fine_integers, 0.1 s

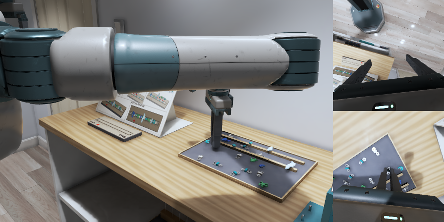R 559 -450 33, 1 0 -100, 90 44 1, 12. L 503 285 303, 0 0 -100, 0 100 0, 128. Base. Camera -302 -592 456, 88 32 -34, 34 -94 -1
55851,-45001,3303,16603,26587,81,1175,50269,28486,30255,0,-31393,-23,12800,0,0,0

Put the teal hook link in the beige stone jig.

54451,-42621,5585,17215,26273,-29,0,50262,28505,30255,-1,-31405,-14,12800,9,0,0
